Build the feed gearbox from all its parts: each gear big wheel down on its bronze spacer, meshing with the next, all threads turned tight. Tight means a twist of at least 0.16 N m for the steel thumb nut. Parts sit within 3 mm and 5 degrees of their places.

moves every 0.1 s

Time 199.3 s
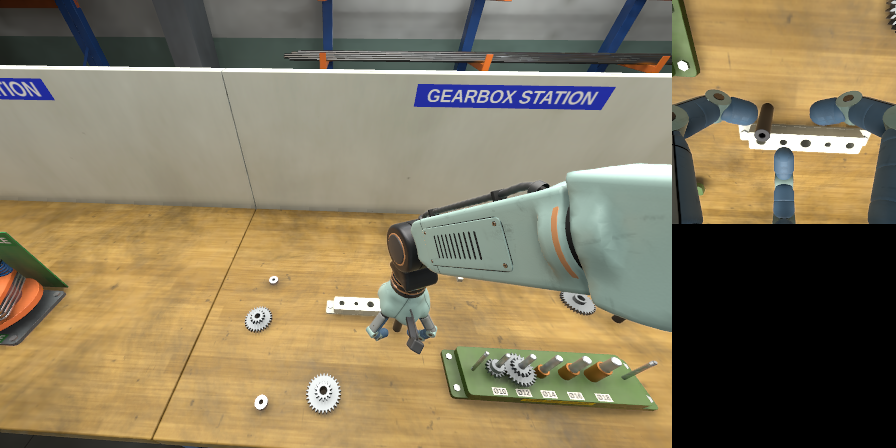C542 R530630315501600500413501550046t500469632i527515633m473515633e551511252

R445510514500499501500
R445510513500499501500
R445510512500499501500
R446510513
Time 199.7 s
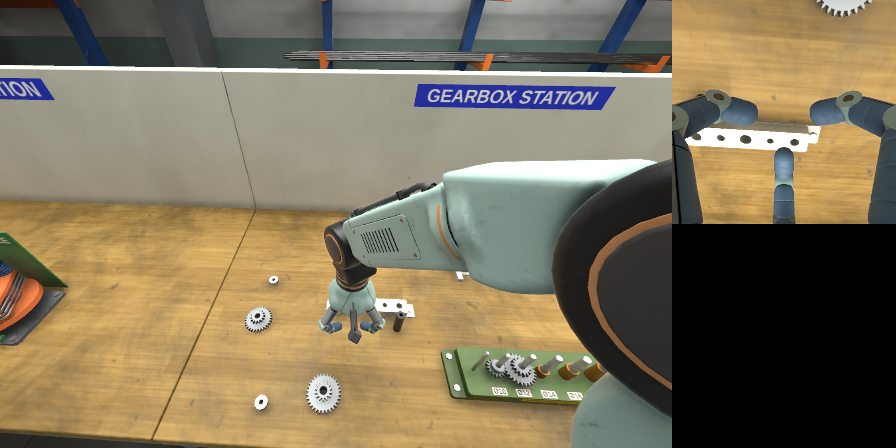C542 R507634320501600500413501549046t500469632i527515633m473515633e541517262

R445510513501499501500
R445510513
R445510513500499501500
R446510513500499501500
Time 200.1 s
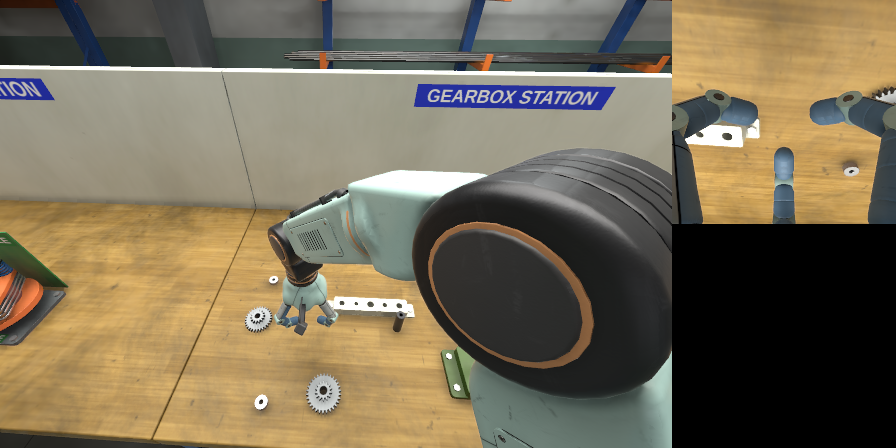C542 R483638326501600500412501547046t500469632i527515633m473515633e528525271

R445511513
R447511512500499501500
R451512511
R456512510501499501500
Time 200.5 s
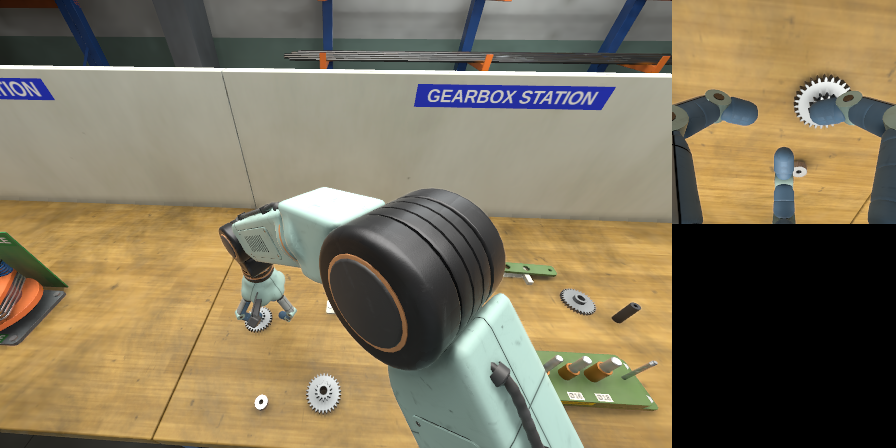C542 R460642331501600499411501546046t500469632i527515633m473515633e514537278

R469512507
R483510504
R493505502
hold
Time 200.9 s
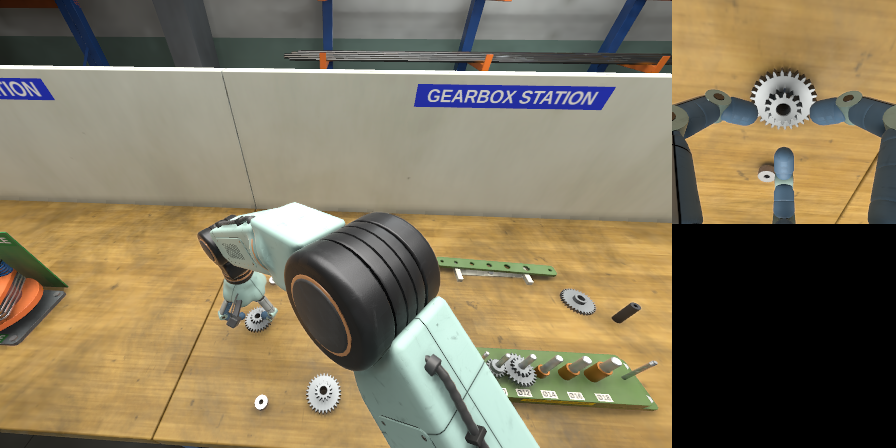C542 R451646333500600500411500546046t500469632i527515633m473515633e508544280

hold
hold
hold
R500506500
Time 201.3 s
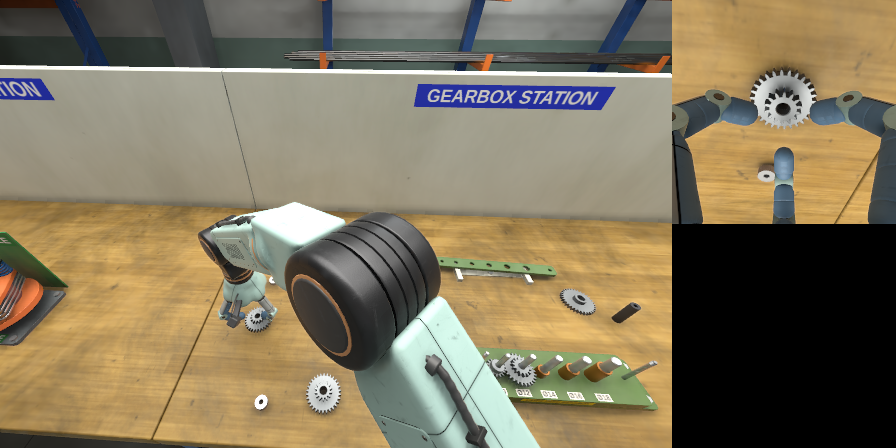C542 R451646333500600500411500546046t500469632i527515633m473515633e508544280

R501511500
R501515501
R500516500
R500516500
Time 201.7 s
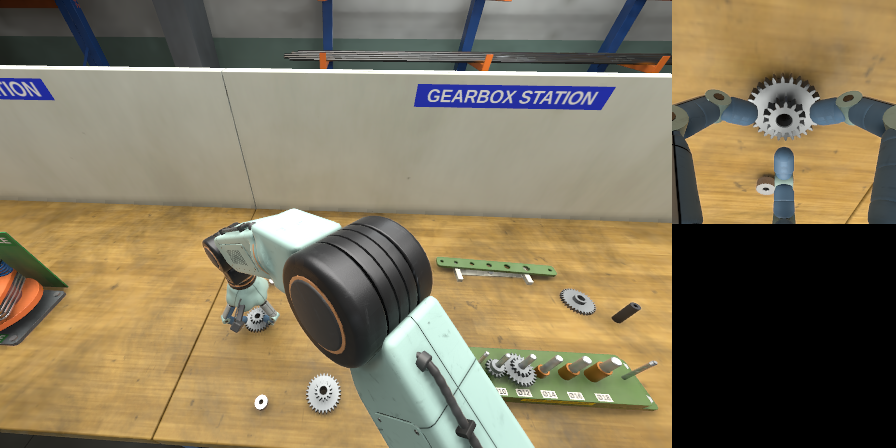C542 R451652333500600500411500546046t500469632i527515633m473515633e507547281

R500511500
R500506500
hold
hold
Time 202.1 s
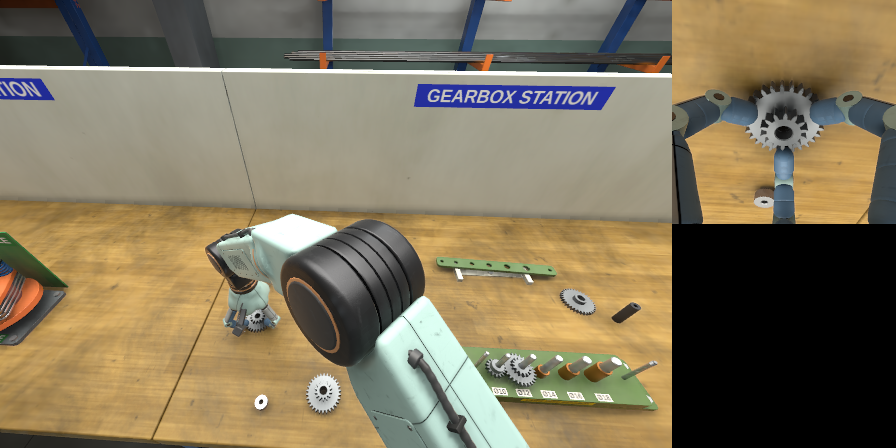C542 R451655333500600500411500546046t500469632i527515633m473515633e506548282

hold
Rt500509500i496498500m504497500
hold
Rt500506500i496498500m504497500
Rt500499500i496498500m505498500
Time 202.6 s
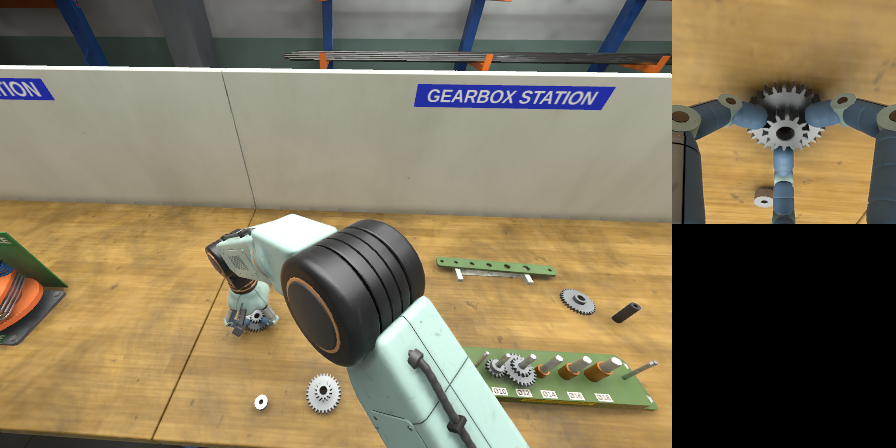C542 R451655333500600500411500546035t500476632i523513633m477513633e506548282

Rt500497500i496498500m502499500
Rt500500499i498499499m502499499
Rt500504498i495497497m505497497
Rt500507497i492496494m509495494
Rt500507497i490495494m511495494
Rm510495494
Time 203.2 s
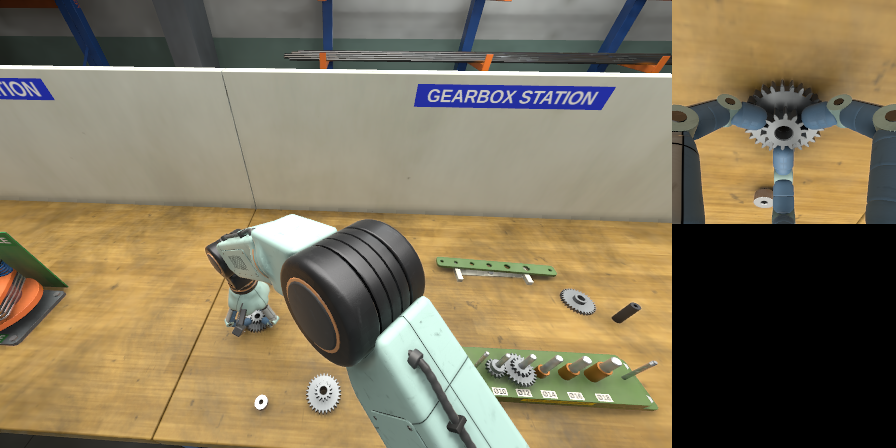C542 R451655333500600500411500546032t500476632i521512631m479512632e506548282

R500496500
R501491499t500507497
R509484498t500508496i490494495m510494494
R522478495t500508495i490494494
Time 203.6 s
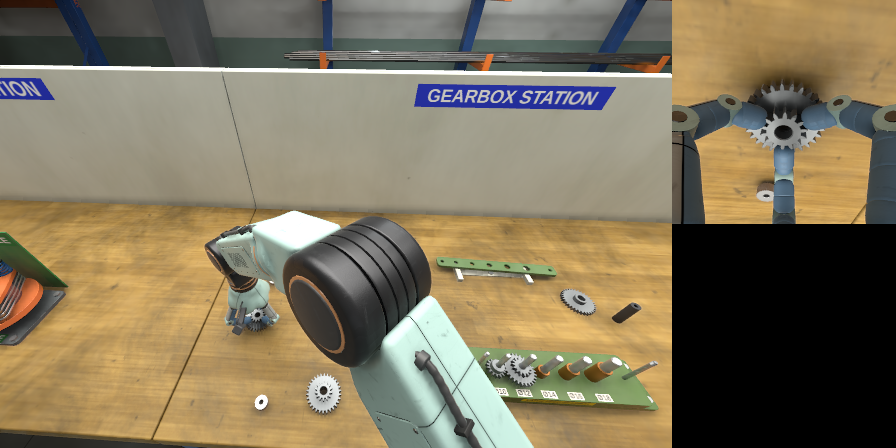C542 R453652332500600500411500546031t500476632i521512631m480512632e508545281

R535475493
R544478491499501500500
R548482490
R550485489500501499500
